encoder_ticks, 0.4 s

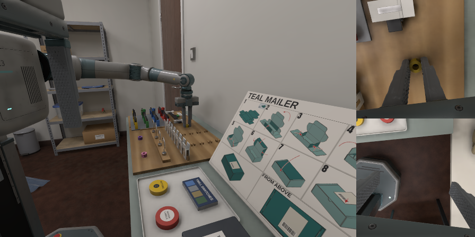R joints -16 128 20 121 122 -72 37, 457 -393 277, 0 0 -100, 0 -100 0, 128. L joints 84 42 -93 74 -93 82 -43, 710 353 26, 0 0 -100, 97 25 0, 21. Torso joints 707. Base. Camera 612 -589 352, 5 96 -29, 100 -6 -3
1861,3508,2271,3419,3438,1234,2474,128,3001,2529,995,2894,992,2982,1555,21,707,0,0,2048

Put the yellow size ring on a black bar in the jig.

1862,3508,2271,3420,3438,1233,2475,128,3031,2560,1004,2946,1002,3012,1573,0,707,0,0,2048
